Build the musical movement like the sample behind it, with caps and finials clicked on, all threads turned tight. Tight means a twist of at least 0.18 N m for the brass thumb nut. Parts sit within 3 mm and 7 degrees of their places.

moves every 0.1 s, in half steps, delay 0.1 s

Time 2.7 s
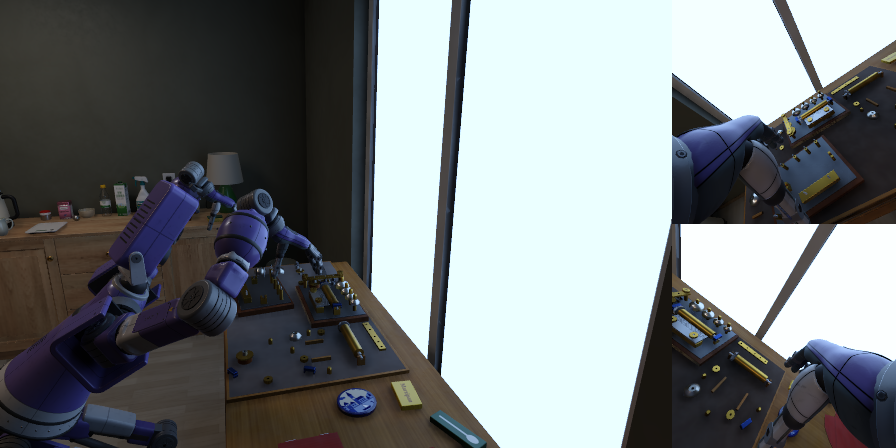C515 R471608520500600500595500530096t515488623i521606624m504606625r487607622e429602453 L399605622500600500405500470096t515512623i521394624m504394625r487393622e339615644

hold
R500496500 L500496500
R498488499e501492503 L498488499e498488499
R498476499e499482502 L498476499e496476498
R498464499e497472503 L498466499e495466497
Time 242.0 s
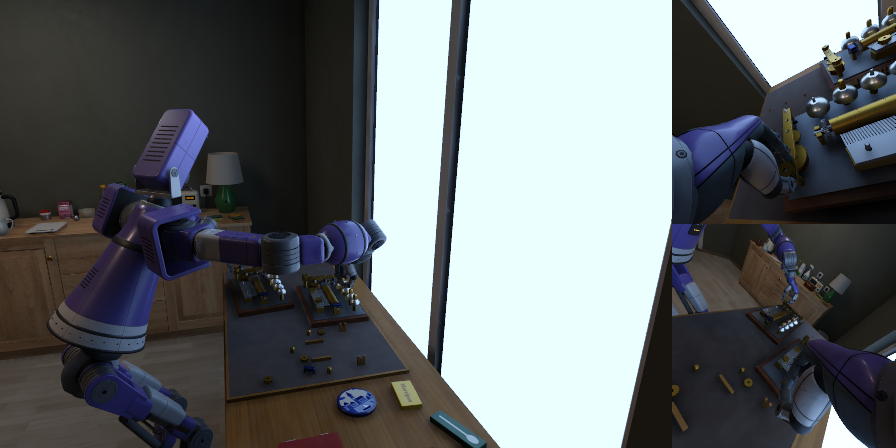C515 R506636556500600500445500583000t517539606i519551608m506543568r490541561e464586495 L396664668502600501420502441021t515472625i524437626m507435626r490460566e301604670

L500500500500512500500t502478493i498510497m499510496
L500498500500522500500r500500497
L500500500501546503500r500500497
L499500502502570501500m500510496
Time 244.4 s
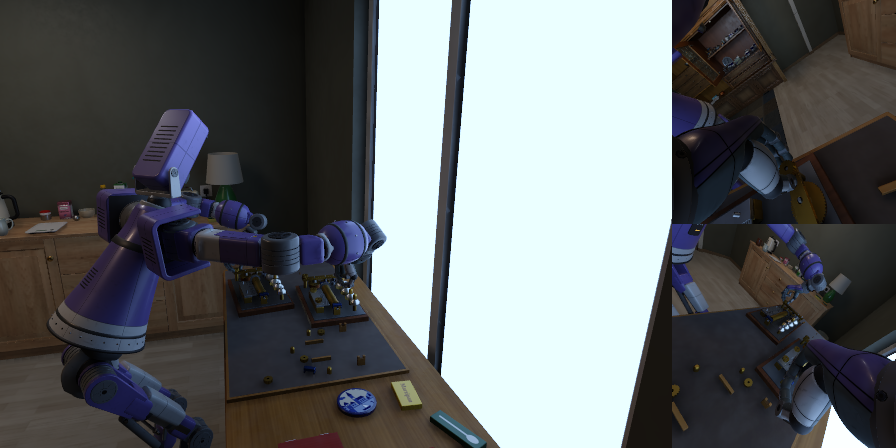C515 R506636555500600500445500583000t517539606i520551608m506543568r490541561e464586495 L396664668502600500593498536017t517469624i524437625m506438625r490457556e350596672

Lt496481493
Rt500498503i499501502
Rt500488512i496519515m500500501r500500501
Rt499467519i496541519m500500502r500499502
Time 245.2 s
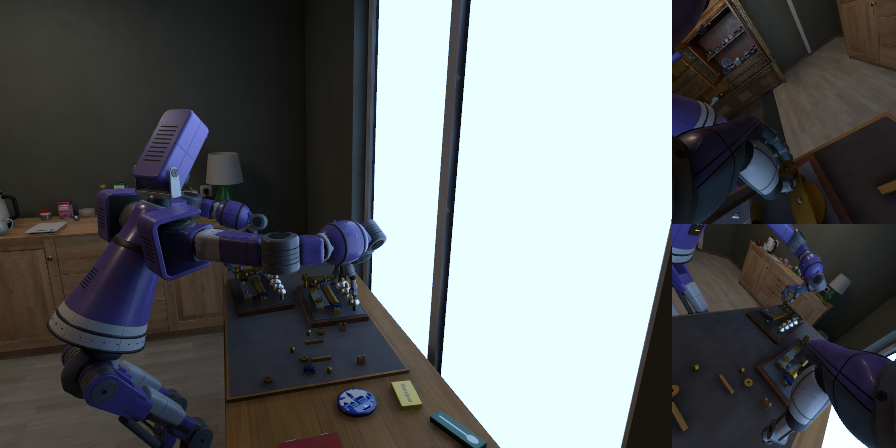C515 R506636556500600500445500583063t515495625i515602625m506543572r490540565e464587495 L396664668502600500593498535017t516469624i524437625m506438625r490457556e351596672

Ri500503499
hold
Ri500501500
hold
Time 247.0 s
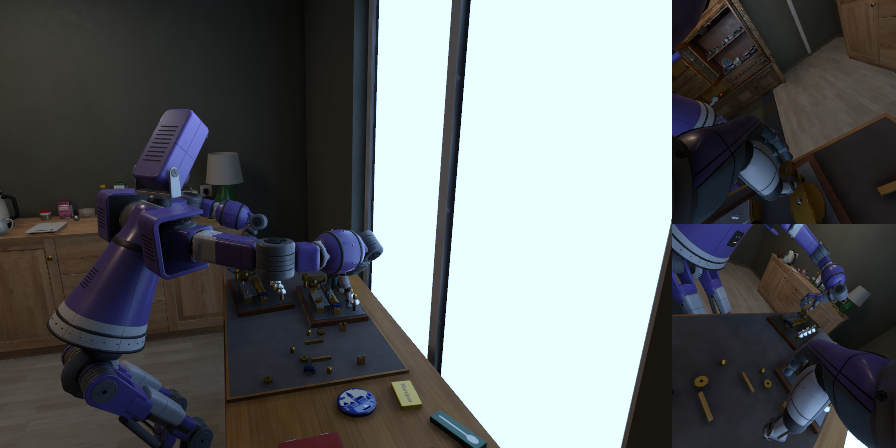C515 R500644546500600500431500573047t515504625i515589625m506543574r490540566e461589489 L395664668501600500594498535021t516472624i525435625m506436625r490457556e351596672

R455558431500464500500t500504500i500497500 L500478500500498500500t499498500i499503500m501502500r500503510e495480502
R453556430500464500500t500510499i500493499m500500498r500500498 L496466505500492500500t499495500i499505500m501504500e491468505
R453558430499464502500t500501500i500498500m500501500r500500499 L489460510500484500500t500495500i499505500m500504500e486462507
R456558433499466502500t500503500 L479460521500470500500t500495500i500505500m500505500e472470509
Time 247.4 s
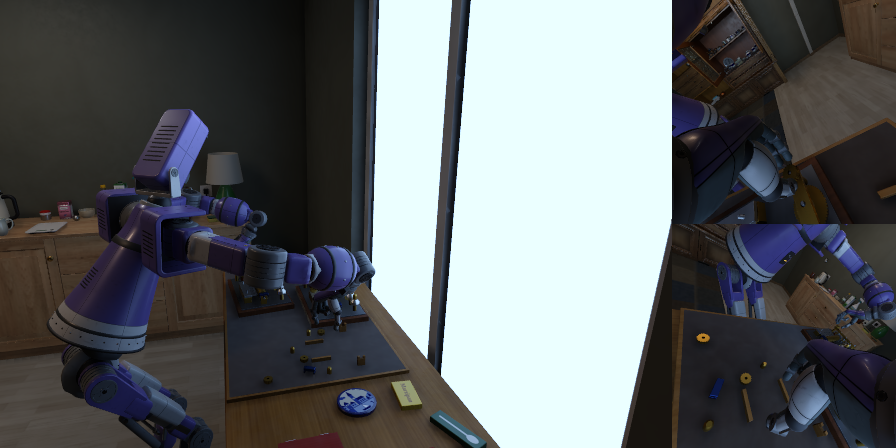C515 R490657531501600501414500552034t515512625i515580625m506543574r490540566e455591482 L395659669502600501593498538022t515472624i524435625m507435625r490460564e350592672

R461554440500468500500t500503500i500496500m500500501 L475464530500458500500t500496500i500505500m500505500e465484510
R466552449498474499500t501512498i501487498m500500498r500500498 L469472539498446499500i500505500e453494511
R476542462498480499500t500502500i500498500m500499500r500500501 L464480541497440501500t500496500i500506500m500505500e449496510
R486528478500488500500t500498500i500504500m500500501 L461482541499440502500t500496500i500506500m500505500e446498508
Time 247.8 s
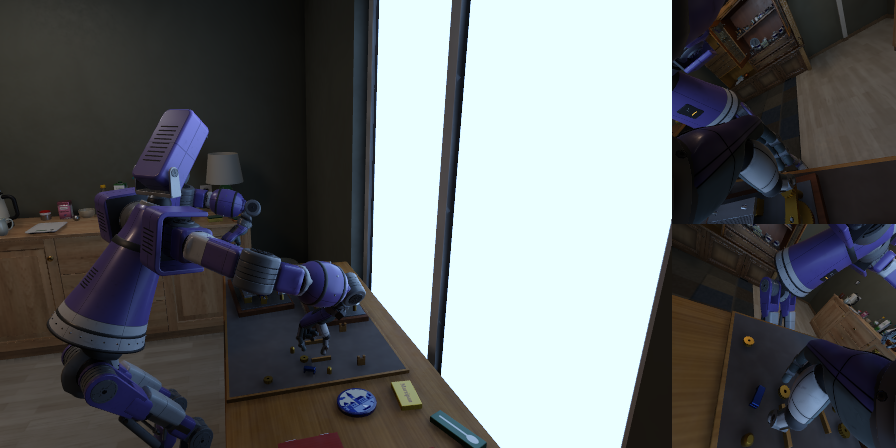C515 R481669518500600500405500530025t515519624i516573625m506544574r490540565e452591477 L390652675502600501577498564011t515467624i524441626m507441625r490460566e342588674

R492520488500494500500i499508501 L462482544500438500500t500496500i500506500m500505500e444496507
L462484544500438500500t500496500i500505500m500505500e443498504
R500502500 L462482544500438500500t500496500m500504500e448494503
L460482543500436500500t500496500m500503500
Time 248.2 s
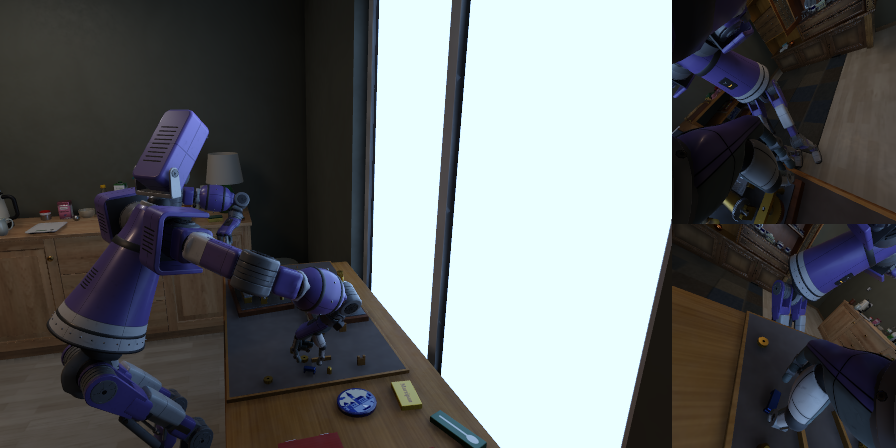C515 R479674514500600500403500524028t515517624i515577625m506544574r490540566e451592476 L381648684501600501540499592000t515462624i524448626m507447625r490460566e330587676

L463484542500438500500t500496500
L462484544500438500500t500496499i499503499m500503499
L462480544500438500500t501488495i498507497m499507497r500500498
L460480543498438499500t501489496i498506497m499506497r500500497
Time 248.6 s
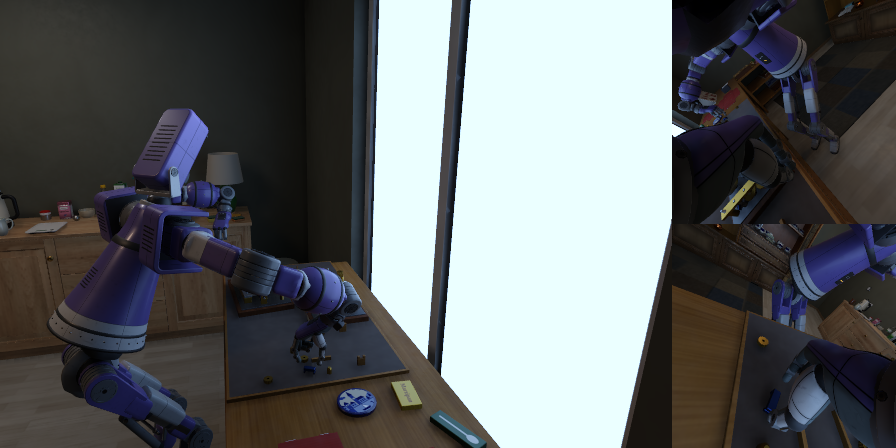C515 R479674514501600500403500524029t515517624i515577625m506544575r490540566e451591477 L373644694500600501493499600000t515459625i524449626m507449625r490460566e318587676

L460482543498438499500t500496499i499502499m499502499r500500497
L463484542500440500500t500497499m500501499r500500497
L463482542500440500500r500500497
L467484538500446500500r500499498
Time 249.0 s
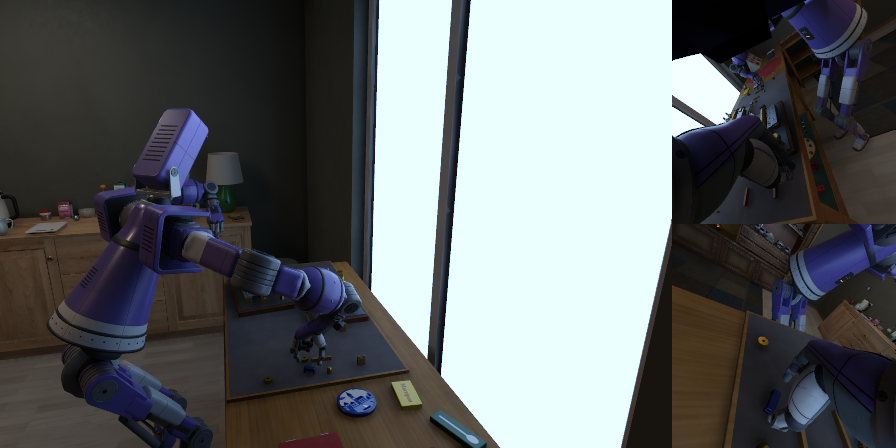C515 R479674514501600500403500524029t515517624i515577625m506544575r490540566e451591477 L364640703500600500447500585000t515458624i524450625m506450625r490460563e306587673

L472488531500454500500
L481490522500468500500
L490494513501482498500
L495498506502492501500
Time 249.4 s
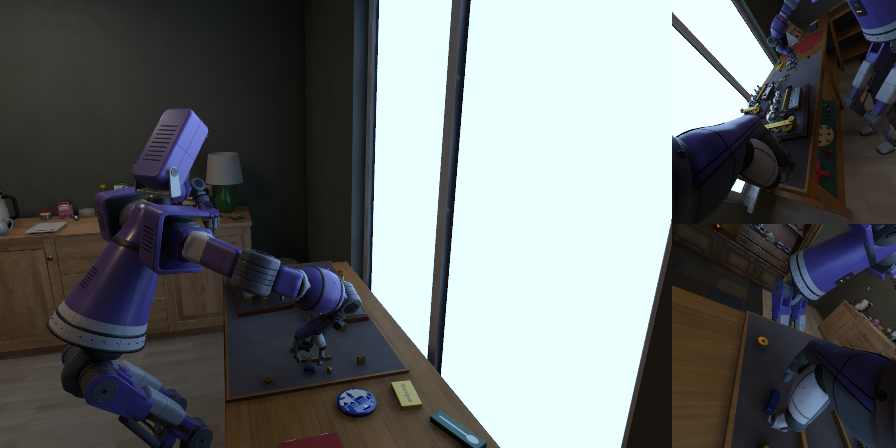C515 R479674514501600500403500524029t515517624i515577625m506544575r490540566e451591477 L358637710500600500422500562000t515459624i523450625m506450625r490459561e298587671

hold
L500500500500500500500
hold
hold
hold
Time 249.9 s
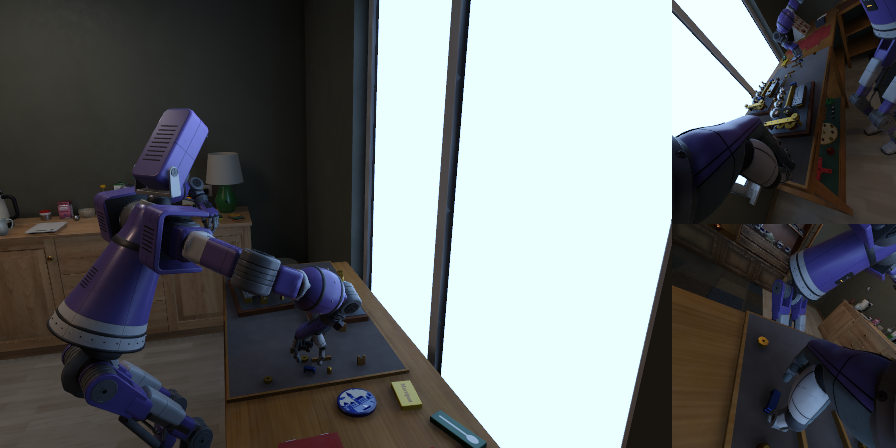C515 R479674514501600500403500524029t515517624i515577625m506544575r490540566e451591477 L358636711500600500419500559000t515459624i523450625m506450625r490459561e297587670

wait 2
R500508500
R500516500
R501522498499500502500
R503526499
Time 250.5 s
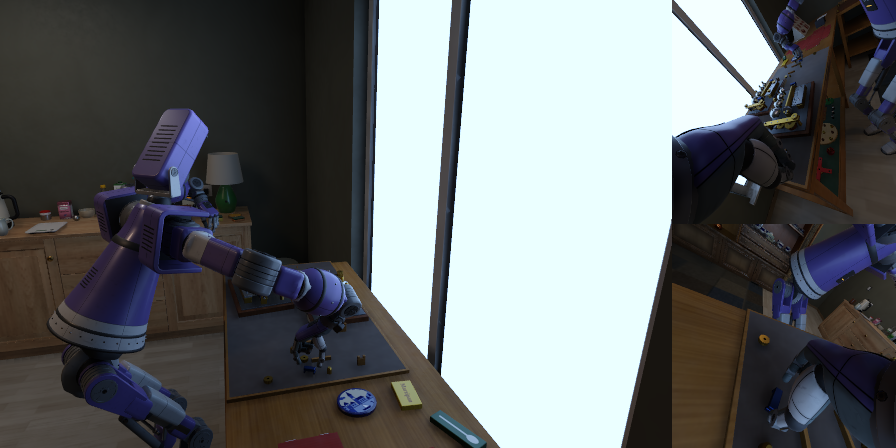C515 R479676514500600500403500524029t515517624i515577625m506544575r490540566e452592477 L358637711500600500419500559000t515459624i523450625m506450625r490459561e297587670

R502524501
R500516500
hold
R500502500
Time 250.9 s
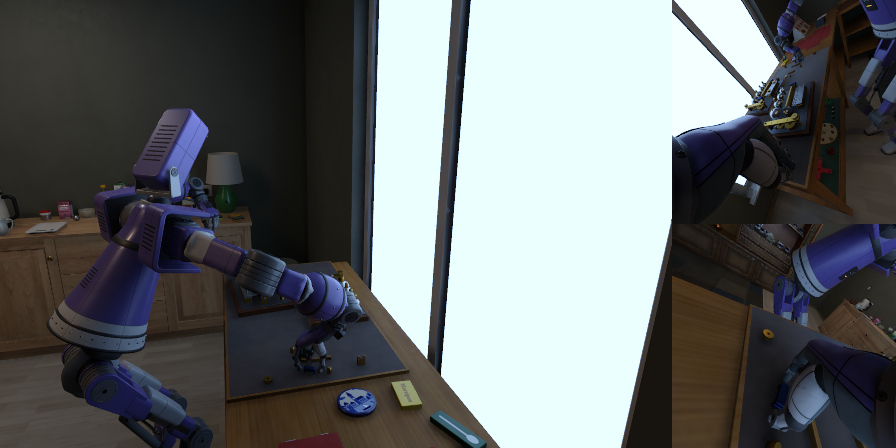C515 R479681514500600500403500524029t515517624i515577625m506544575r490540566e454593479 L358637711500600500419500559000t515459624i523450625m506450625r490459561e297587670

Rt500503500i500497500
Rt500506500i500495500
Ri500495500
Rt500504500i500495500
Rt500503500i500495500
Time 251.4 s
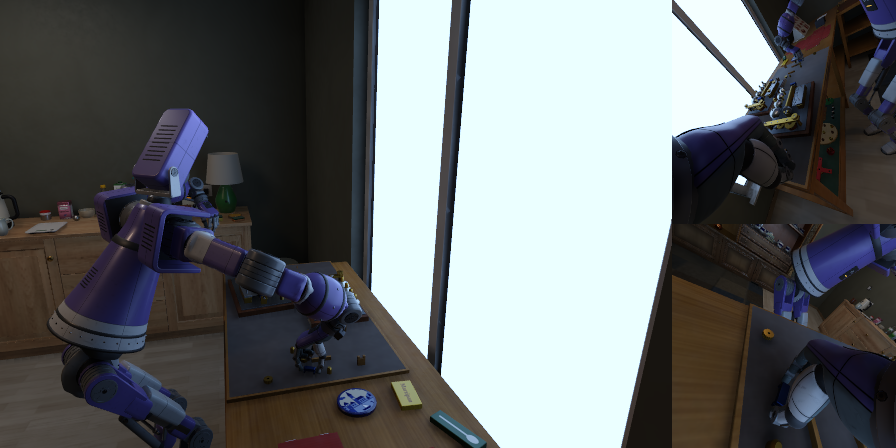C515 R479681514500600500403500524021t515522624i515573625m506544575r490540566e454593480 L358636711500600500419500559000t515459624i523450625m506450625r490459561e297587670

Rt500503500i500495500
Rt500504500i500495500
Rt500501500i500498500
Rt500506499i501493498m500500498r500500498
Rt501512497i502488496m500500497r500500497
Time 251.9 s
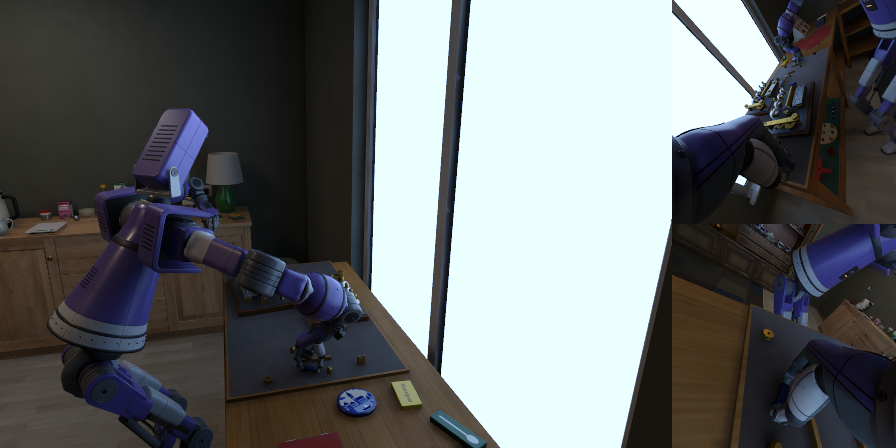C515 R479681514500600500403500524018t515524624i515569626m507544574r490540566e454593480 L358636711500600500419500559000t515459624i523450625m506450625r490459561e297587670

Rt501514496i502486496m500500497
Rt501515497m500500497r500500497
Rt501514497m500500497r500500497
Rm500500497
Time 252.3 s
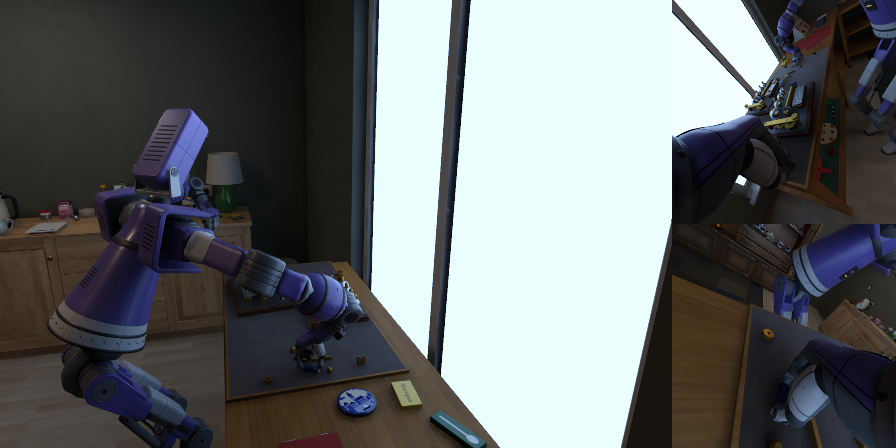C515 R479681514500600500403500524016t515525624i516568625m507544571r490540562e454593480 L358636711500600500419500559000t515459624i523450625m506450625r490459561e297587670

Ri501486497m500500497r500500497
R500498500
R500492500m500500497r500501497
R500482500
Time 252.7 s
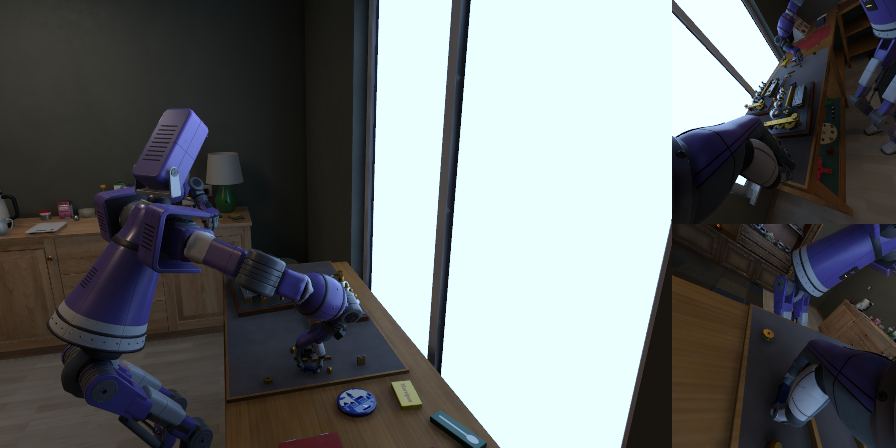C515 R479680514500600500403500524016t515525624i515568625m507544567r490540559e454593480 L358636711500600500419500559000t515459624i523450625m506450625r490459561e297587670

R500468500m500500497r500501498
R500456500
R500444500
R498436499m500501498r500501499
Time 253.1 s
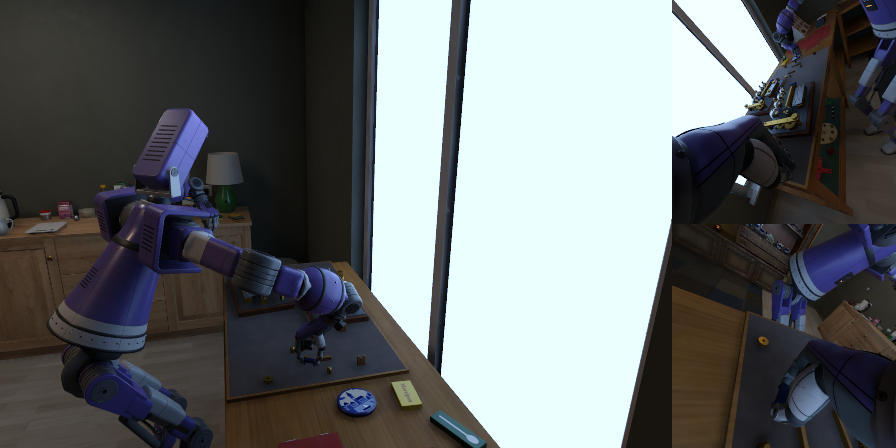C515 R479673514500600500403500524016t515525624i515568625m507544564r490541557e452592477 L358636711500600500419500559000t515459624i523450625m506450625r490459561e297587670

R500440500
R500450500
R500466500
R500478500
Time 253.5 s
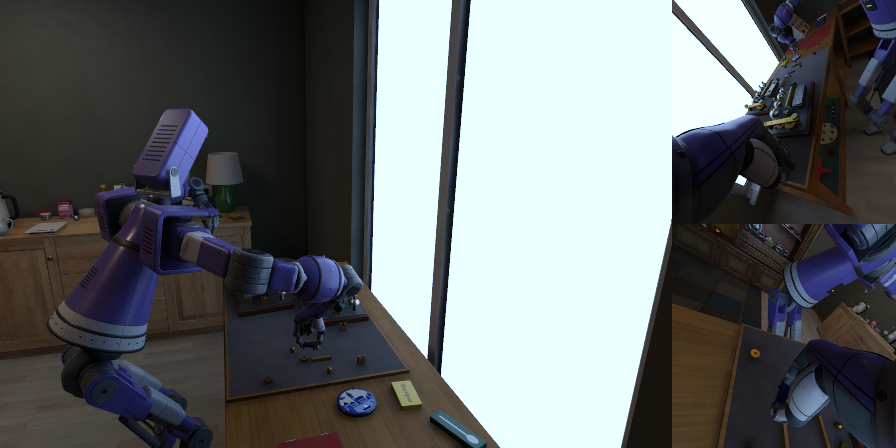C515 R479660514500600500403500524016t515525624i515568625m507545562r490542556e449589473 L358637711500600500419500559000t515459624i523450625m506450625r490459561e297587670

hold
R500498500
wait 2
B500501498
B500505492
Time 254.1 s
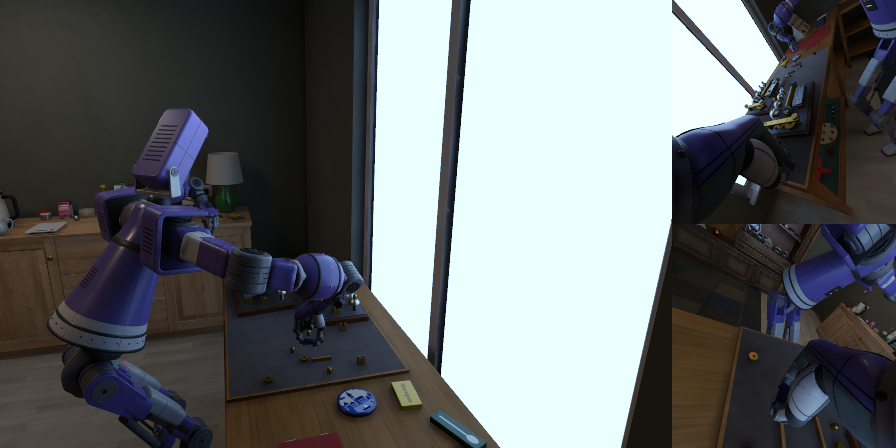C515 R479658514500600500403500524016t515525624i515568625m507545562r490542556e448589473 L358636711500600500419500559000t515459624i523450625m506450625r490459561e297587670

B501511484
B502516476
R498498504 B503521469
B503526463
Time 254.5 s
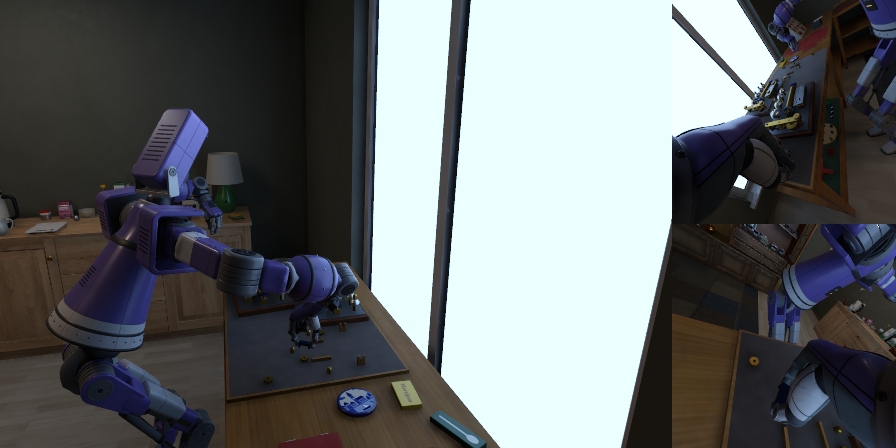C515 R475659511500600500404500528016t515525624i515568625m507545562r490542556e442589472 L362636713500600500422500563000t515459624i523450625m506450625r490459561e300587676

B503529457
B504532452
B505534448
B505535448
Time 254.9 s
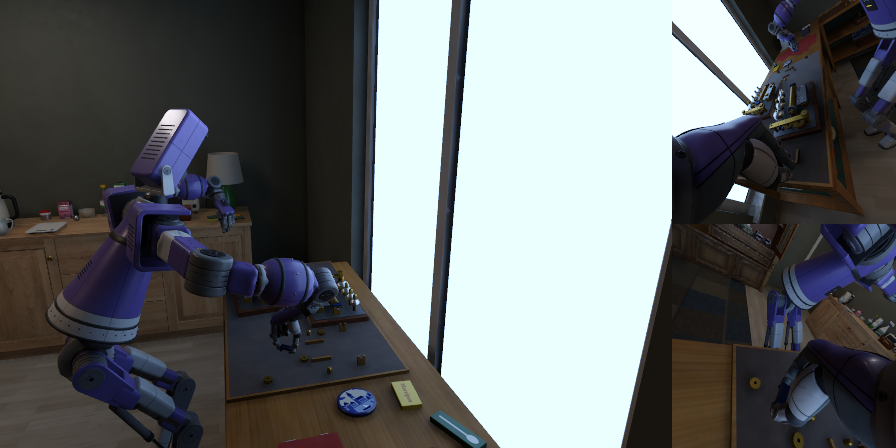C515 R461659505500600500409500541016t515525624i515568625m507545562r490542556e424589470 L376636720500600500431500572000t515459624i523450625m506450625r490459561e309587691

B504535447
B504535446
B504534449
B504532453
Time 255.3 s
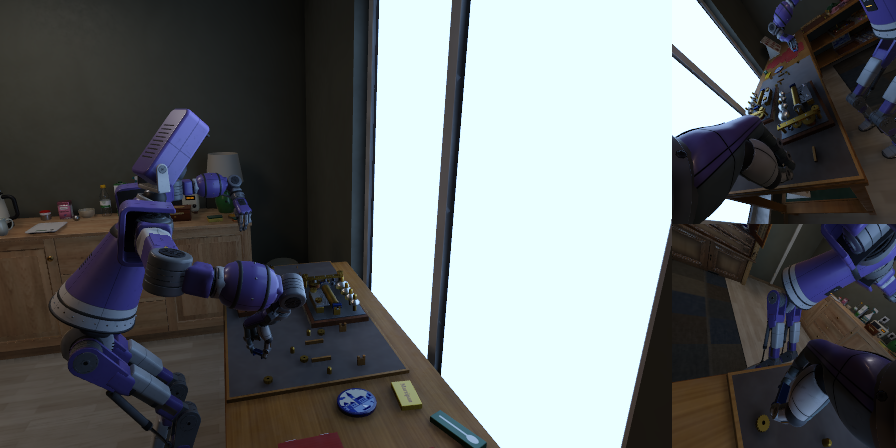C515 R443658500500600500416500555016t515525624i515568625m507545562r490542556e400589472 L394636726500600500444500583000t515459624i523450625m506450625r490459561e323587708

B504528457
B503524463
Rt500514497i503486496r500501500 B502520469
B502516476
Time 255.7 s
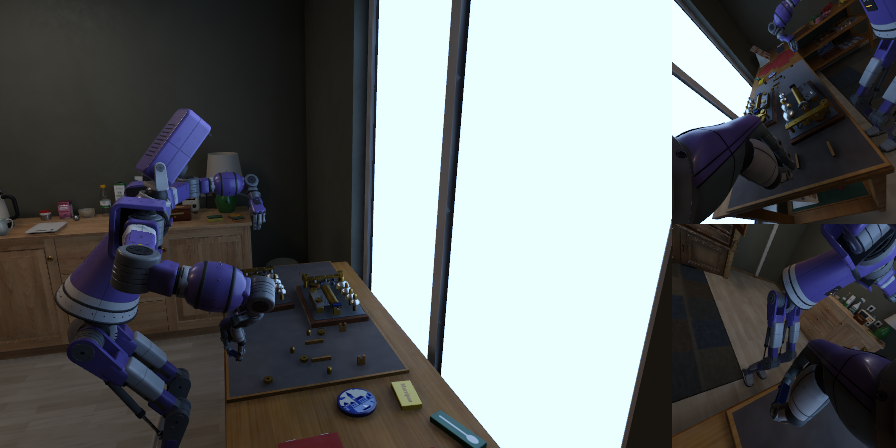C515 R429658499500600500424500565016t515525624i515568625m507545562r490542556e382589476 L409637729500600500455500589000t515459624i523450625m506450625r490459561e337587720

B501510485
B500505493
hold
hold
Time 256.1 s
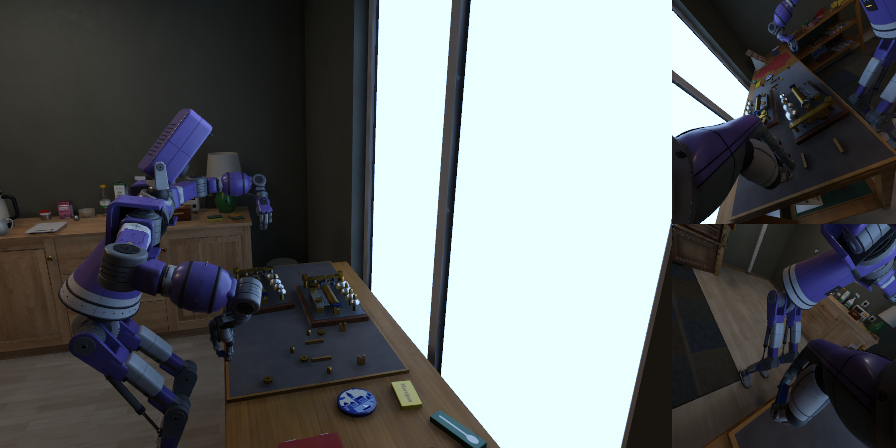C515 R423658499500600500428500569017t514524624i516567625m507545562r490543556e375589478 L416637730500600500460500592000t515459624i523450625m506450625r490459561e343587725

hold
hold
R499498513500504500500
R498496528500510500500
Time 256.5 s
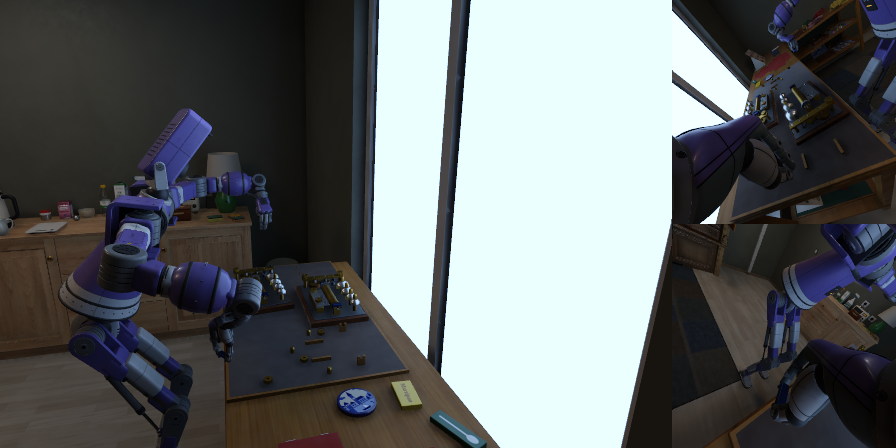C515 R423659498500600500428500569017t514524624i516567625m507545562r490543556e375589478 L416637730500600500460500592000t515459624i523450625m506450625r490459561e343587725

R498494547500518500500
R498492567500524500500t503515496i501487496
R496490586500532500500
R494488599500536500500
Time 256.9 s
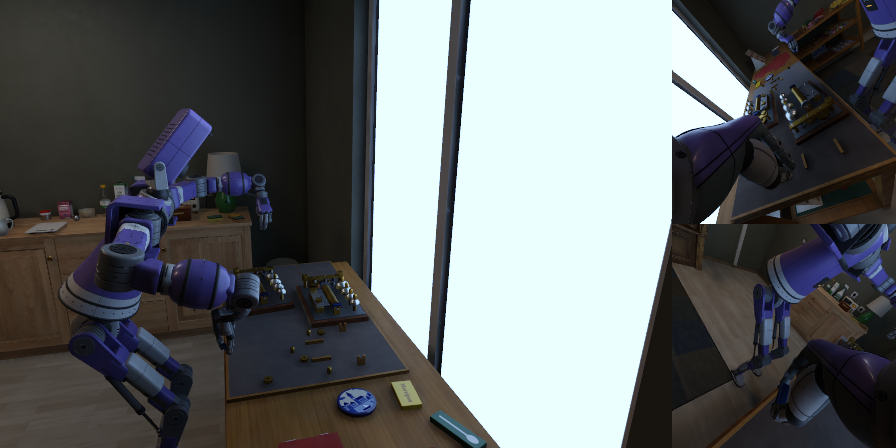C515 R422657508500600500437500578017t514524624i516567625m507545562r490543556e373589478 L415636730500600500460500592000t515459624i523450625m506450625r490459561e343587725

R494488603502538501500
R496490604503538499500
R495490606503538499500t501513497
R496490604501538498500
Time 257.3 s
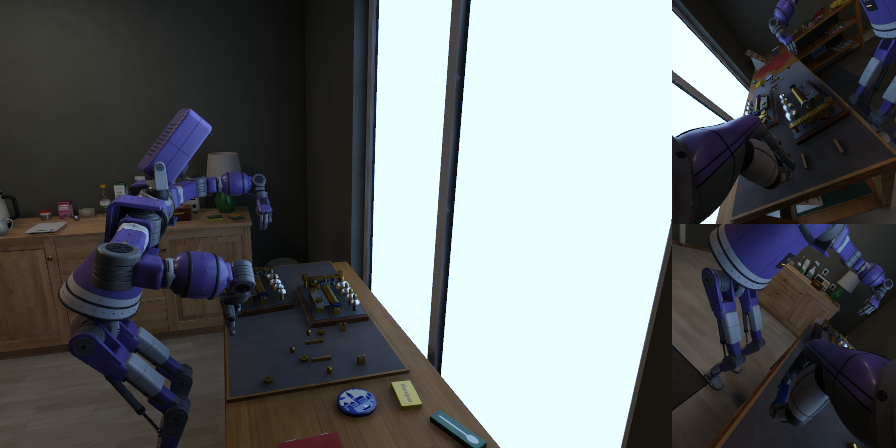C515 R421655530500600499461500592016t516525624i515568625m507545562r490543556e372588477 L415636730500600500460500592000t515459624i523450625m506450625r490459561e343587725

R496492604500538500500
R494494603502538501500
R495494606503538499500
R496494604501538498500
